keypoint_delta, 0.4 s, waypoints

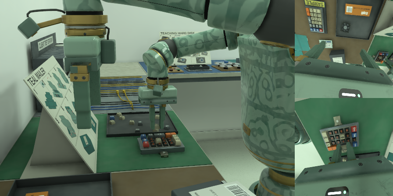R 29 335 883, -1 100 0, -98 -1 -20, 17. L -96 152 478, 0 100 0, -3 0 100, 110. Base. Camera 408, 0 27 96, 100 0 0

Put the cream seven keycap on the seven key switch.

R507511459495500497506501503 L500500500
